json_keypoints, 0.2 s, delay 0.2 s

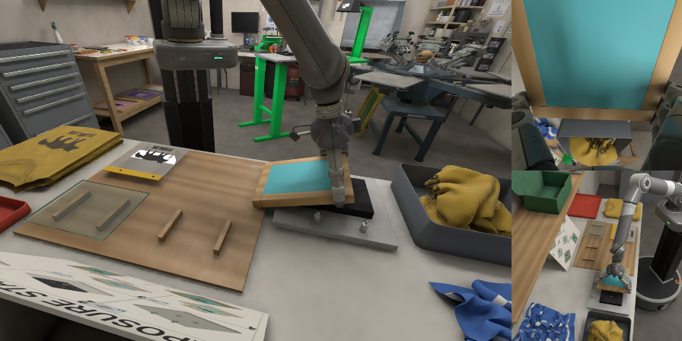R 683 262 88, 18 25 -95, -80 60 1, 152, tips 0 -115 160, 30 107 166, 0 108 166, -30 107 167. Base. Camera 1049 -157 435, -75 36 -56, 40 91 4
{"arm": {"points": [660.8, 231.9, 201.7, 751.5, 210.6, 87.1, 613.8, 314.1, 88.4], "thumb": [0.0, -114.7, 159.6], "index": [30.3, 107.5, 166.3], "middle": [0.0, 108.0, 166.4], "ring": [-30.3, 107.3, 166.7]}, "base": [0.0, 0.0, 0.000]}

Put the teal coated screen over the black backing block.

{"arm": {"points": [673.7, 251.4, 204.5, 765.3, 229.7, 90.6, 627.6, 333.2, 90.5], "thumb": [0.0, -93.4, 171.5], "index": [30.3, 96.0, 171.9], "middle": [0.0, 98.6, 171.2], "ring": [-30.3, 92.5, 174.2]}}
